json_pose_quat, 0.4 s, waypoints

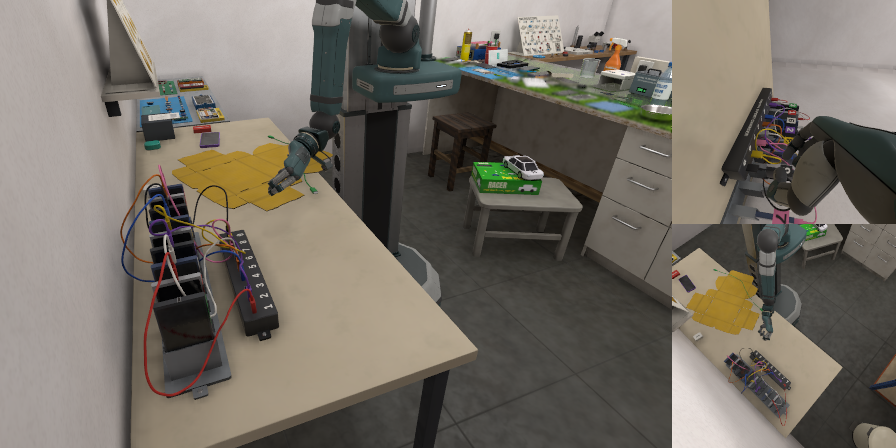R 372 -508 117, -7 -80 -59, 95 -24 21, 6, tips 18 32 107, 18 62 108, 7 43 74. Base. Camera 1243 -693 556, -79 33 -51, 38 92 0
{"arm": {"position": [0.372, -0.508, 0.117], "rotation": [0.346, 0.732, 0.511, -0.288], "gripper": 0.006, "thumb": [0.018, 0.032, 0.107], "index": [0.018, 0.062, 0.108], "middle": [0.007, 0.043, 0.074]}, "base": [0.000, 0.000, 0.000]}

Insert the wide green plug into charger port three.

{"arm": {"position": [0.332, -0.466, 0.126], "rotation": [0.237, 0.862, 0.424, -0.144], "gripper": 0.007, "thumb": [0.018, 0.031, 0.106], "middle": [0.007, 0.043, 0.075]}, "base": [0.000, 0.000, 0.001]}
